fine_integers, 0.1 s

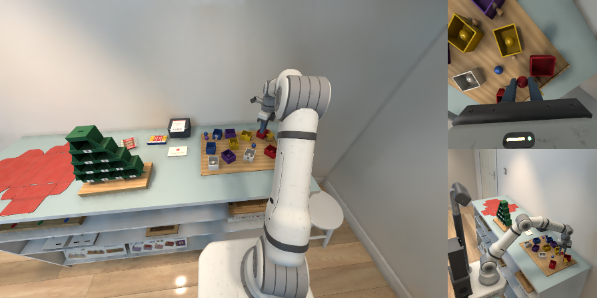R 649 -136 92, 0 1 -100, 76 -65 -1, 24. Base. Camera 5 142 584, 72 -7 -69, -9 -100 0
64921,-13604,9152,-28466,-13118,7,2444,0,0,0

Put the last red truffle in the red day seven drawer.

69099,-15304,8221,-28853,-12243,7,2140,-2,-2,1
